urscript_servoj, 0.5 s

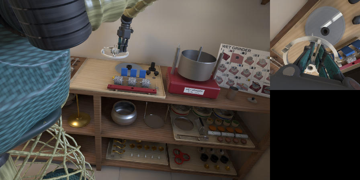R joints 103 -2 55 74 122 62 80, 766 208 164, -9 4 -99, -30 -95 -1, 15. Torso joints 788. Base. Camera -119 -574 581, 69 49 -54, 63 -77 10
servoj([1.8013, -0.0330, 0.9562, 1.2975, 2.1261, 1.0743, 1.3953])
rq_move(221)
set_torso([0.788])
set_base([0.000, 0.000, 0.0000])

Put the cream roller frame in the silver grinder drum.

servoj([1.8718, 0.1247, 0.9818, 1.3507, 2.1386, 1.1679, 1.2228])
rq_move(254)
set_base([0.000, 0.000, -0.0005])
